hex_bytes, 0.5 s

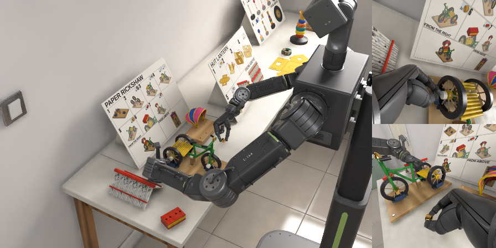R 148 1161 1431, 8 68 -73, -100 7 -5, 4, tips 13 27 105, 14 49 107, 6 37 55, -8 35 49, -18 34 44. L -73 1149 1283, 64 39 66, 74 -53 -41, 0, tips 9 -39 102, 18 -40 105, 5 -37 58, -8 -35 51, -18 -34 46. Base. Camera 1984, 0 60 80, 100 0 0

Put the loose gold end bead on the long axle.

894B2E7B25D4879BE3FFF800800800800800800800800800800800800800800800800800800800800800FF8800800800800800800800800800800800800800800800800800800
